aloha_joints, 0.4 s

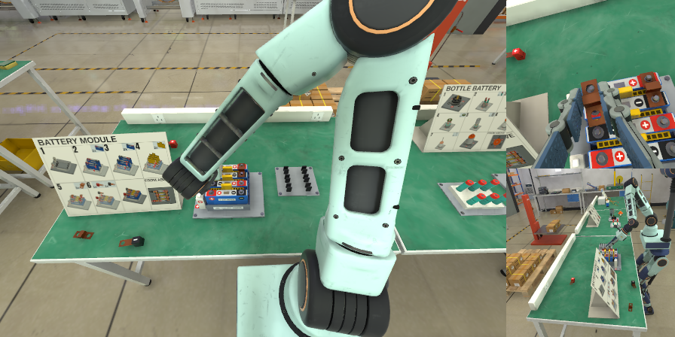R joints 11 31 72 139 79 -61 131, 417 254 996, 72 3 -70, 4 -100 0, 23. Torso joints 359. Base. Camera -5 132 1489, 62 -3 -78, -4 -100 0
[0.185, 0.532, 1.259, 2.419, 1.377, -1.071, 2.287, 0.16, 0.359, 0.000, 0.000, 0.000]

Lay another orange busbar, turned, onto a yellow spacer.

[0.012, 0.635, 1.169, 2.407, 1.368, -1.206, 2.427, 0.09, 0.359, 0.000, 0.000, 0.000]
